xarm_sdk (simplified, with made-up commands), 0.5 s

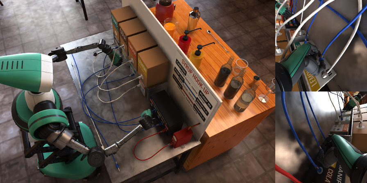R 642 -281 845, 56 -8 -82, -7 99 -15, 2, tips 19 35 106, 18 59 109, 6 45 62, -10 43 56, -22 42 51. L 637 275 854, 61 20 -77, 2 96 27, 3, tips 19 -35 107, 18 -59 108, 7 -46 63, -10 -43 56, -22 -42 50. Base. Camera 289 -859 2192, 22 51 -83, 91 -41 0
right.set_servo_cartesian([642.2, -281.2, 845.4, -169.7, 33.3, -170.1])
right.set_gripper_position(18)
right.move_thumb(18.7, 35.3, 106.5)
right.move_index(17.9, 59.5, 109.0)
right.move_middle(6.5, 45.2, 62.3)
right.move_ring(-9.9, 42.8, 55.9)
right.move_little(-21.7, 42.2, 50.6)
left.set_servo_cartesian([636.5, 275.2, 854.2, 160.8, 35.8, 167.6])
left.set_gripper_position(23)
left.move_thumb(19.0, -34.6, 106.9)
left.move_index(18.4, -58.8, 107.8)
left.move_middle(6.5, -45.6, 62.6)
left.move_ring(-10.0, -43.5, 56.1)
left.move_little(-22.4, -41.7, 50.3)
base.move(0.0, 0.0, 0.0)

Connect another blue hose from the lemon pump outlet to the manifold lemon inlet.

right.set_servo_cartesian([642.1, -281.1, 845.4, -169.7, 33.3, -170.1])
right.set_gripper_position(0)
right.move_thumb(19.8, 48.3, 98.4)
right.move_index(19.9, 48.5, 103.2)
right.move_middle(6.5, 45.2, 62.4)
right.move_ring(-10.0, 42.8, 55.8)
right.move_little(-21.3, 42.0, 50.3)
left.set_servo_cartesian([639.8, 272.1, 855.0, 160.6, 35.7, 167.6])
left.set_gripper_position(0)
left.move_thumb(21.0, -57.6, 90.9)
left.move_index(22.4, -38.8, 93.8)
left.move_middle(6.5, -45.6, 62.7)
left.move_ring(-10.0, -43.5, 56.2)
left.move_little(-22.2, -41.6, 50.3)
base.move(0.1, -0.1, 0.0)
